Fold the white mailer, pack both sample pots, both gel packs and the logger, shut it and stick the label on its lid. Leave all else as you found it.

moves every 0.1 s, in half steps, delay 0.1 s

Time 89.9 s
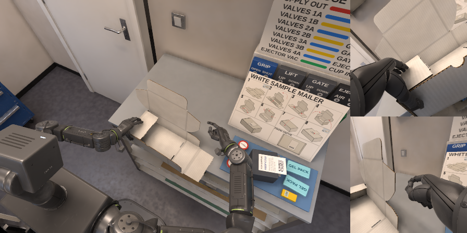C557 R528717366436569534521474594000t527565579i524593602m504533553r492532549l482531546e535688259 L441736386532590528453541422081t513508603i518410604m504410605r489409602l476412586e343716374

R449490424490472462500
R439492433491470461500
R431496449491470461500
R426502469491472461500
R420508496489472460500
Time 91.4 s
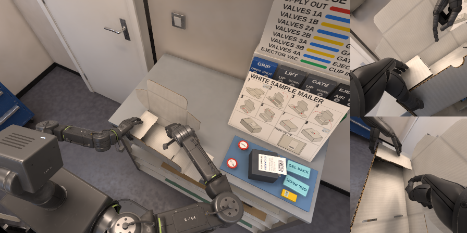C557 R487731372498600500461499592000t527566579i524593602m504533553r492532549l482531546e533688284 L441736386532590528453541422081t513508603i518410604m504410605r489409602l476412586e343717374

R495606502
R498590499
R499574497
R501556498
R501546498
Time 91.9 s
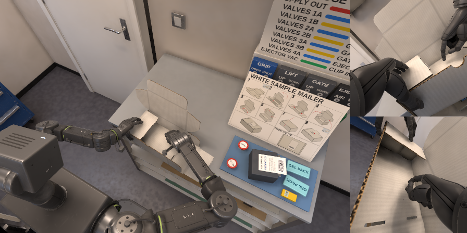C557 R485749373500600500459500591000t527566579i524593602m504533553r492532549l482531546e530696287 L441736386532590528453541422081t513508603i518410604m504410605r489409602l476412586e343716374

R501532498 Lm501526501
hold
Ri500499500
Lt499499501
Ri500497501
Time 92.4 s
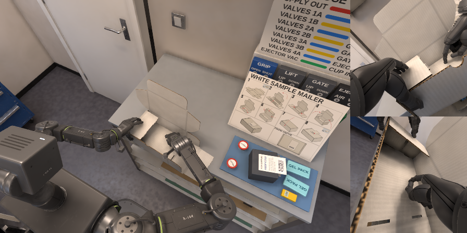C557 R486752373499600503459497591000t527566579i524595601m504533553r492532549l482531546e529698286 L441736385532591528453541422081t513507603i518410604m503410605r489409602l476412586e343716374

hold
hold
Ri500496502
hold
Ri500495502 Lt500498500
Ri500495502 Lm502527501
Ri500494502
hold
Lt500499500
Ri500494502
Lm502527500
Ri500493503
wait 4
Lm501527500
Ri500493502
hold
Ri500492502
hold
Ri500492503
hold
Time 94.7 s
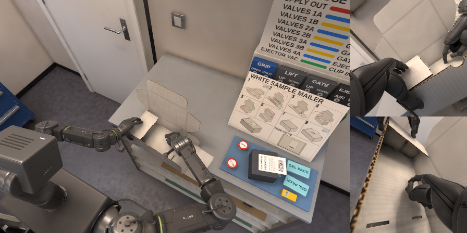C557 R485752373498600503459496591000t527566579i524593602m504533553r492532549l481531546e529699285 L441736386532591528453541422081t513508603i518410604m504410605r489409602l476412586e343716374

hold
Ri500491503 L500514489498508510500
L497512480506516519500
L495510473510524525500
L492510469513530528500t500502501m501527500
L491510473511534528500
Ri499491503 L489512479509538527500t500503500
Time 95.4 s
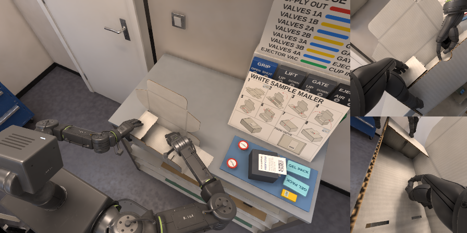C557 R485752373498600503459496591000t527566579i525593602m504533553r492532549l481531546e529699285 L441736383526591532442541430081t513508603i518410604m503413605r489409602l476412586e344715375

L488514485506540525500m502523500
L489516490504542525500m504522500
L491518497502544524500m504522501
Ri499491503 L492518504498544523500m505522501e469446514
L494518511496546522500m506521501
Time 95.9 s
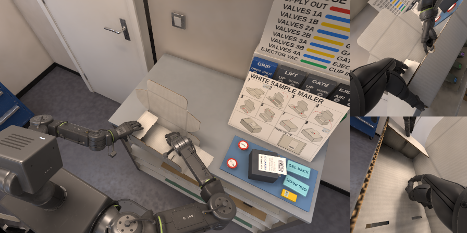C557 R485752373498600503459496591000t527566579i524593602m504533553r492532549l482531546e529699285 L439736381520592534420536451081t513510603i518410604m499413605r489409602l476412586e339709378

L495518515494546521500i500502501m508521501
Ri500491503 L498520518492548521500m509520501
L499524519493548519500i500503501m509519502
L501526522495548519500m510517502
L501530522497548520500i501503501m510515503
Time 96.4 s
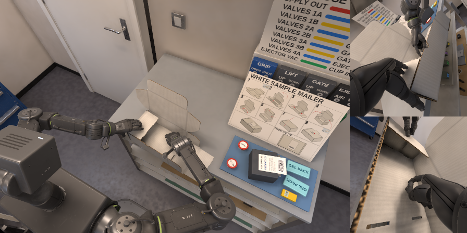C557 R485752373499600503460496591000t527566579i523592602m504533553r492532549l482531546e529698285 L437735384521593530407528478081t513510603i517410604m499416604r488410602l476412586e333698380

L503532522497548520500m510513503
L504536523497548520500m511511504r501500500
Ri501491502 L509530527498548516500m508508503
L507510526500546511500i499499500m503501501
Ri499490503 L504506525502546507500i499498499m502497500
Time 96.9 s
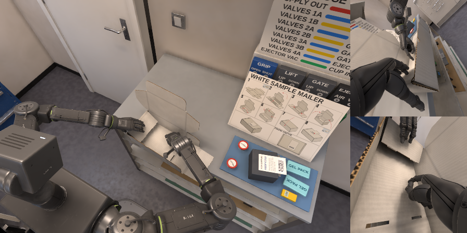C557 R486752373498600503459496591000t527566579i525593602m504533553r492532549l482531546e529698285 L438739388521595524402519510079t513510603i519413605m509425608r489410602l476412586e333690382

L505508527502546505500m501495500
L507508528503546503500m500493500
L509508527503544503500i498499500m499493499
Ri499490503 L506506519502534501500m498494499
Lm498496498
